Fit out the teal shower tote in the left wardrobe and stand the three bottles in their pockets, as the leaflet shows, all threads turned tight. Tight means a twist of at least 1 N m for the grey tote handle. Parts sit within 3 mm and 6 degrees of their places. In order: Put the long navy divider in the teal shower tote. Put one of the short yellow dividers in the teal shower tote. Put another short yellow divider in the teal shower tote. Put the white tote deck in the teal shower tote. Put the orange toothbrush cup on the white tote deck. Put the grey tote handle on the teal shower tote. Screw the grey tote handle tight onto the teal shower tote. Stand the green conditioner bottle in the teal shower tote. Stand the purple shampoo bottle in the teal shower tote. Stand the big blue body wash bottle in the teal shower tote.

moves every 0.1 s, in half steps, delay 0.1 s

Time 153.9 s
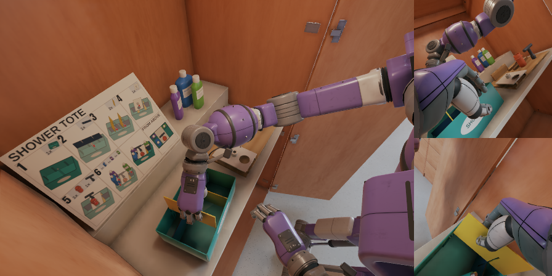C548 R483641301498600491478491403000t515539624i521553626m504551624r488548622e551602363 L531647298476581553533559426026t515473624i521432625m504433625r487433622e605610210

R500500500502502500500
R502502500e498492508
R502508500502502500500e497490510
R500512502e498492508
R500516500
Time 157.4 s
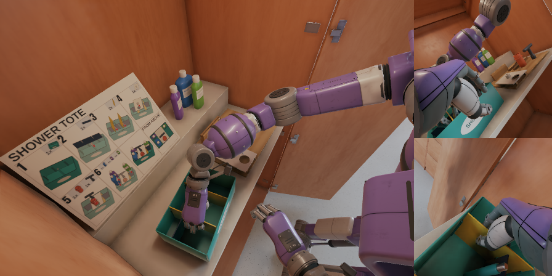C548 R483662301499600494477494403000t516539624i521553626m504551625r488548622e549599362 L531647298476581553533559426026t515473624i521432625m504433625r487433622e605610210

R500514500
R500506500
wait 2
Rt500506498i500496498m500499499r500499499
Rt500499500i500499500m500499500r500499500
Ri500501500m500501500r500501500
Rt500498500i500502500m500502500r500502500
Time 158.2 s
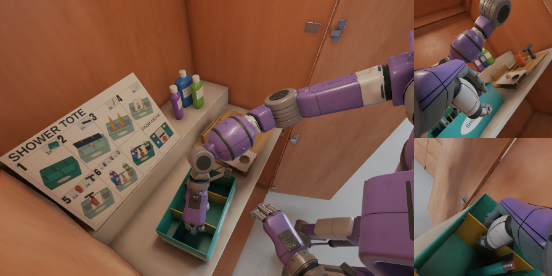C548 R483663301499600494477494403000t516538624i521554626m504552625r487549622e549599361 L531647298476581553533559426026t515473624i521432625m504433625r487433622e605610210

Rt500498500i500502500m500503500r500503500
Rt500497500i500503500m500503500r500504500
Rt500495500i500506500m500507501r500508500
Rt500497500r500508500
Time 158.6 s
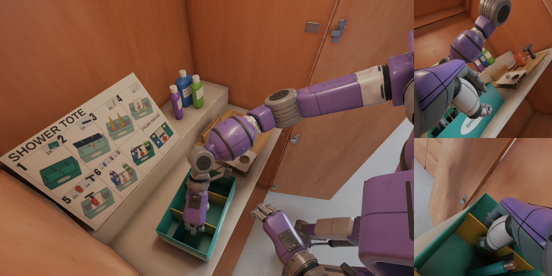C548 R483664301499600494477494403005t516536624i521556626m504554625r487551622e549600361 L531647298476581553533559426026t515473624i521432625m504433625r487433622e605610210

Rr500508500
Rm500502500r500505500
R500486500
R500464500
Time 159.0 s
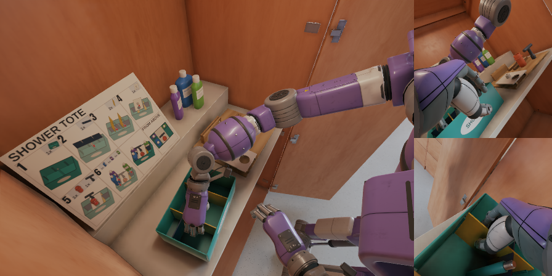C548 R483663301499600494477494403013t516533624i521562626m504560625r488561622e549599362 L531647298476581553533559426026t515473624i521432625m504433625r487433622e605610210

R500434500t499500500
R500414500
R500400500
R498396502e488446527
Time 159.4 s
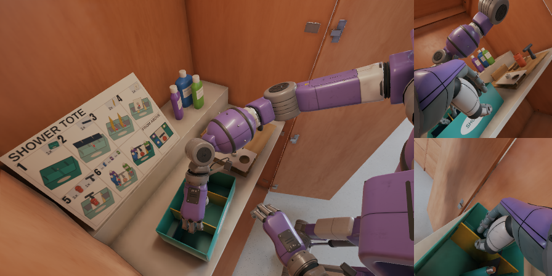C548 R483652301499600494477494403014t515533624i521562626m504561625r487562622e548595366 L531647298476581554533559426026t515473624i521432625m504433625r487433622e605610210

R500408500t500495500i500505500m500506500r500505500e487450521
R500430500t500489500i500510500m500511500r500511500e491462513
R502456500t500485500i500514500m500515500r500511500
Rr500511500
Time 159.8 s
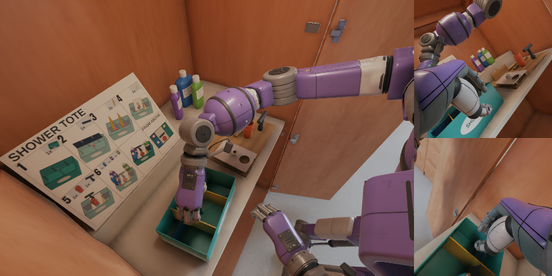C548 R483632301498600494477494403027t515526624i521568626m504568625r487569622e546584371 L531647298476581554533559426026t515473624i521432625m504433625r487433622e605610210

R500498500
hold
hold
hold
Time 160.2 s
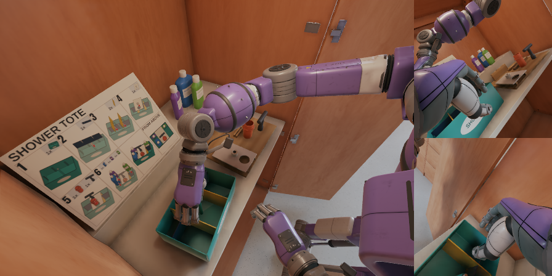C548 R483631301499600494477494403045t515517624i521576626m504577625r487577622e546584371 L531647298476581553533559426026t515473624i521432625m504433625r487433622e605610210

R504502500500502498500
R510506497500504498500e506518502
R514510497500508496500e514536501
R518514497500512496500e520550501
R518514503500518496500e528558500
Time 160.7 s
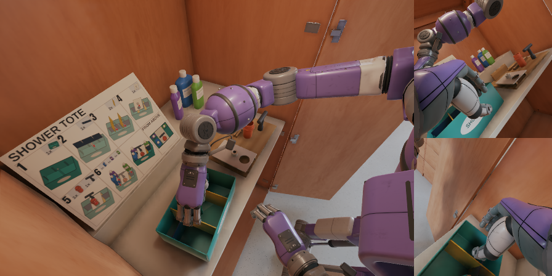C548 R485632301501600494473494404045t515517624i521576626m504577625r487577622e548590371 L531647298476581553533559426026t515473624i521432625m504433625r487433622e605610210

R517516511500526498500e538568500
R512516525500536498500e548576497
R508518540500548496500e556582495
R506518558500560496500e566584492
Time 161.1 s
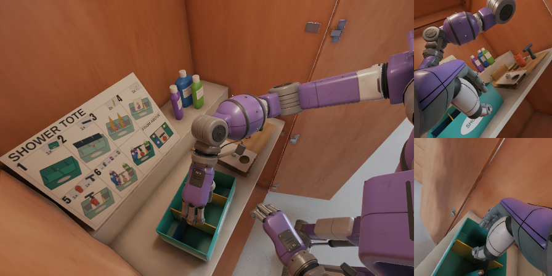C548 R488635304501600493453494412045t515517624i521576626m504577625r487577622e558605371 L531647298476581553533559426026t515473624i521432625m504433625r487433622e605610210

R507520580500570496500e575584489
R510524602502578496500e581578487
R518528623502586496500e587572485
R528530637504590494500e589564481
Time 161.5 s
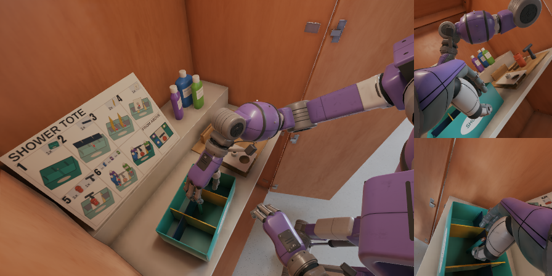C548 R490640322500600492415496447045t515517624i521576626m504577625r487577622e574622368 L531647298476581554533559426026t515473624i521432625m504433625r487433622e605610210

R543532646504592494500e589556479
R557530647506592494500e587546479
R569526638508586496500e579536481
R572520624508578496500e571526482
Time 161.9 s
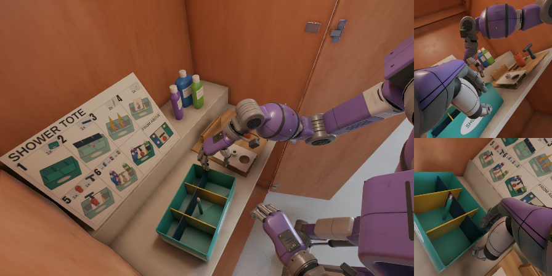C548 R500646351499600494400500509045t515517624i521576626m504577625r487577622e592632364 L531647298476581554533559426026t515473624i521432625m504433625r487433622e605610210

R571518606508566496500e561520484
R563510584508552498500e547512487
R548508559506536498500
R526502530504520500500
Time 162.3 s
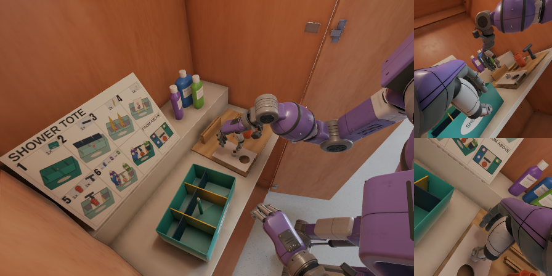C548 R514649372499600498414500551045t515517624i521576626m504577625r487577622e603635361 L531647298476581553533559426026t515473624i521432625m504433625r487433622e605610210

R509502511
R502500502502502498500
hold
hold
